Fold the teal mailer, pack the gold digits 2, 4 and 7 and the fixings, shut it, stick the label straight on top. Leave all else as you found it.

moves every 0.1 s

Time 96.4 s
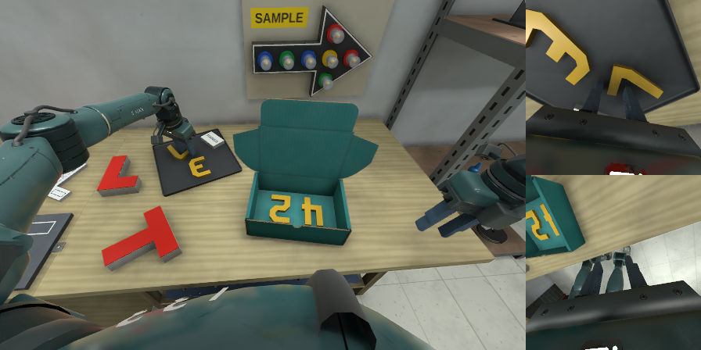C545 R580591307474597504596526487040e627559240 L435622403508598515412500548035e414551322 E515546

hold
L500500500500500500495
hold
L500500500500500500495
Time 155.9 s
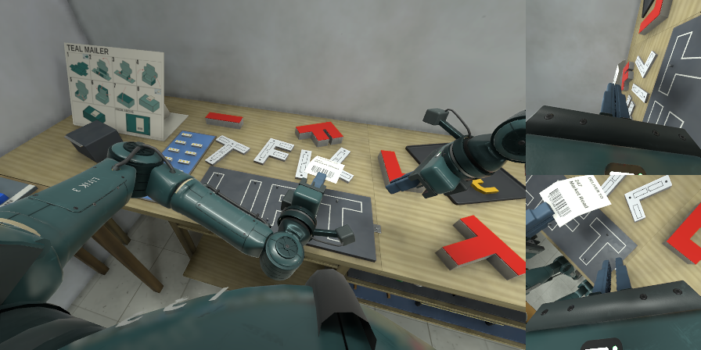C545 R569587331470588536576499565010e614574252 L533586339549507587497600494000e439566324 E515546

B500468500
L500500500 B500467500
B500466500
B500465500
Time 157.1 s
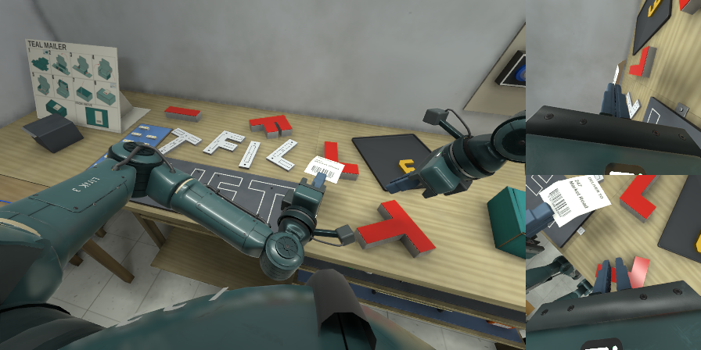C545 R569587331470588536576499565010e616574251 L533586338549507587497600494000e441566324 E515546

B500460500
B500460500
B500459500
B500458500
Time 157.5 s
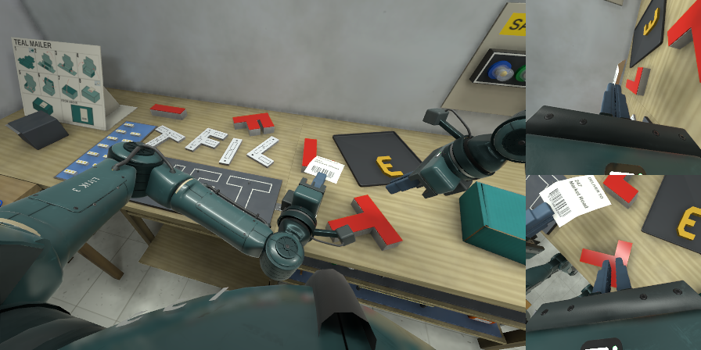C545 R569587331470588536576499565010e614574252 L534586338549507587497600494000e439566324 E515546

B500459500
B499459500
B499459500
B500459500
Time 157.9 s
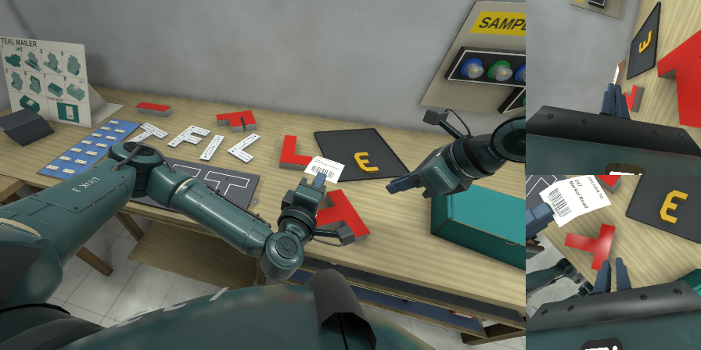C545 R569587331470588536576499565010e616574252 L534586338549507587497600494000e441566324 E515546

B500459500
B500459501
B500460501
B500460500
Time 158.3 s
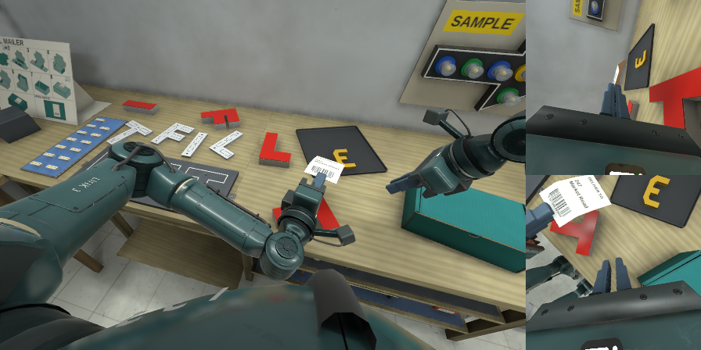C544 R569587331470588536576499565010e616574252 L533586338549507587497600494000e441566324 E515546

B500460499
B500461500
B500461500
B499462500
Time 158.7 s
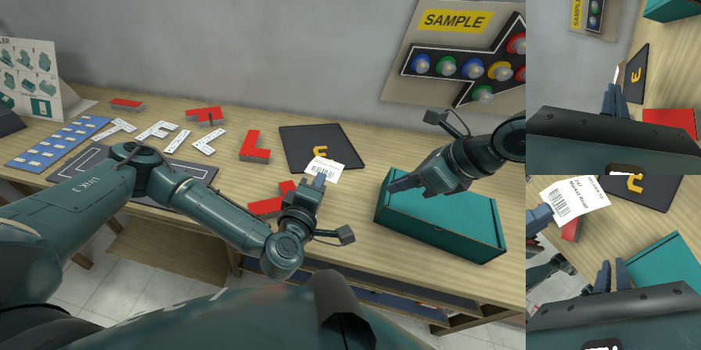C545 R569587331470588536576499565010e614574252 L533586338549507587497600494000e439566324 E515546

B499463500
B500463500
B500464500
B500465500
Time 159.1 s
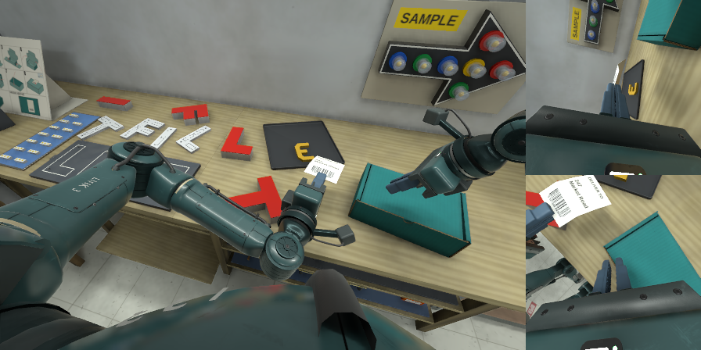C545 R569587331470588536576499565010e614574252 L533587338549507587497600494000e439566324 E515546

B500466500
B500466500
B500467500
B500469500
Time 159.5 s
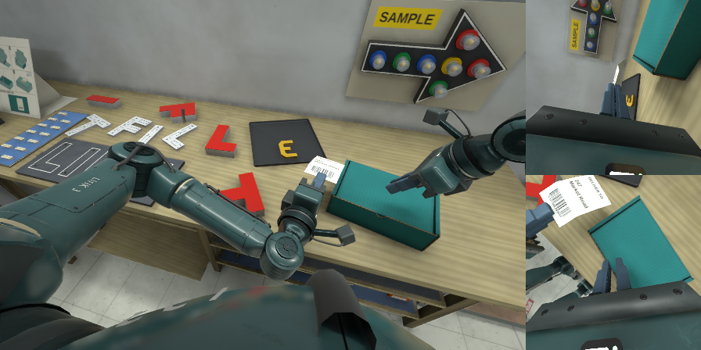C544 R569587331470588536576499565010e614574252 L533586338549507587497600494000e439566324 E515546

B500470500
B500471500
B500472500
B499473500
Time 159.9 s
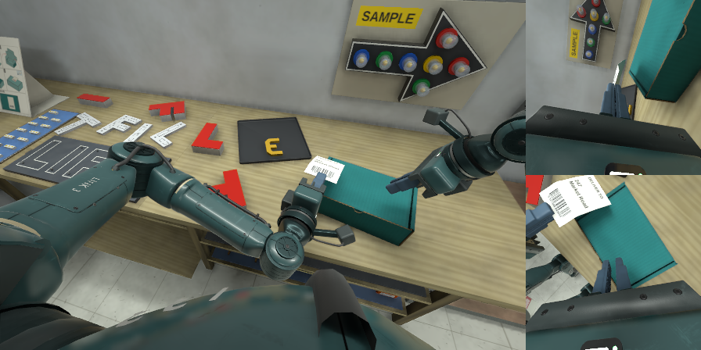C545 R569587331470588536576499565010e614574252 L533586338549507587497600494000e439566324 E515546

B499474500
B500476500
B500477500
B500479500
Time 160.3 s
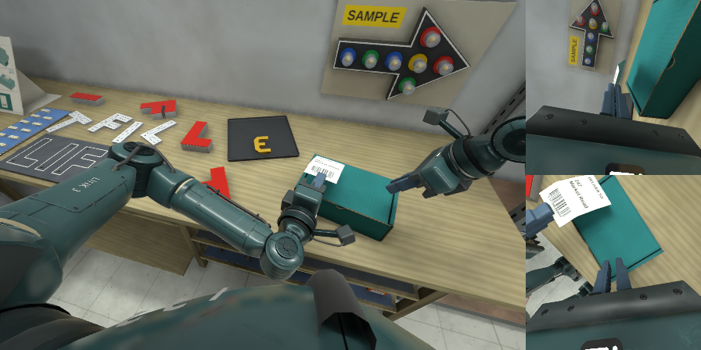C545 R569587331470588536576499565010e615574252 L533587338549507587497600494000e440566324 E515546

B500480500
B500481500
B500483500
B500485500
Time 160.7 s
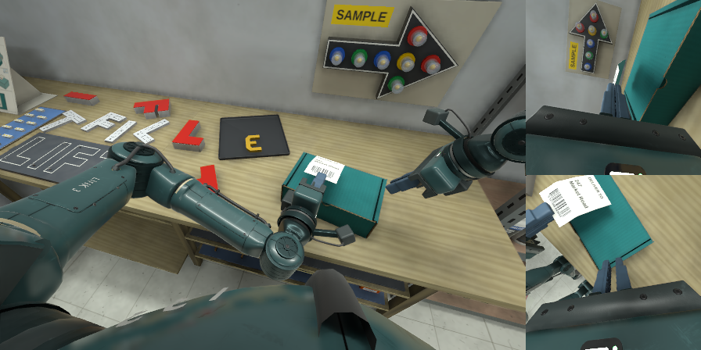C545 R569587331470588536576499565010e616574252 L533586338549507587497600494000e441566324 E515546

B500486500
B500487500
B500489500
B500490500
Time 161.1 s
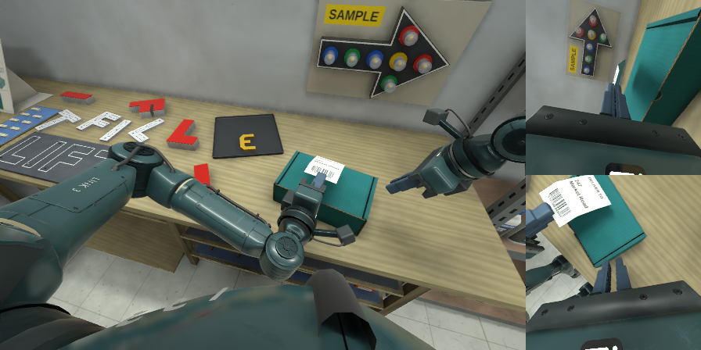C545 R569587331470588536576499565010e616574252 L533586338549507587497600494000e441566324 E515546

B500492500
B500494500
B500496500
B500497500
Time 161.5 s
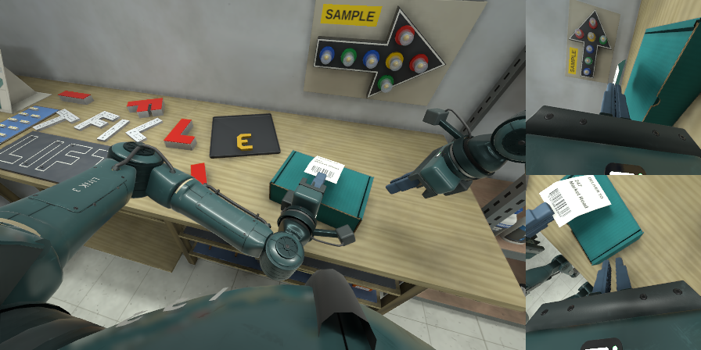C545 R569587331470588536576499565010e616574252 L533586338549507587497600494000e441566324 E515546

hold
hold
hold
R497504513500506500500 L510512504
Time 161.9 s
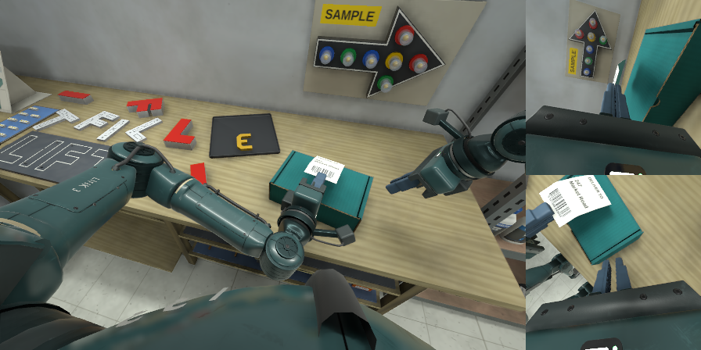C545 R569587331470588536577499564010e616574252 L534587339549507587497600494000e441566324 E515546

R495508526500513500500 L519522507
R494511531500515500500 L515517505
R495510531500515500500
R494509530500515500500
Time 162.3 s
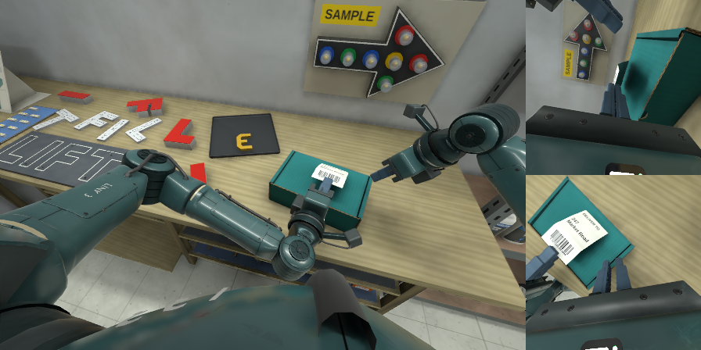C544 R567591345479588542589500546010e610576260 L539593340549507587497600494000e445570322 E515546

R495509528500514500500
R497506517500509500500
hold
R500499500
